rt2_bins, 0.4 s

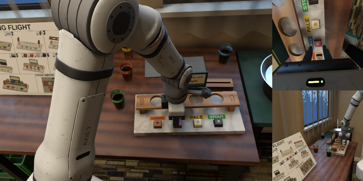R 466 -92 64, 1 -1 -100, -90 -43 0, 35. Base. Camera 31 -256 789, 52 37 -77, 47 -88 -10

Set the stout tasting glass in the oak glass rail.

0 124 171 152 128 129 104 94 128 128 128
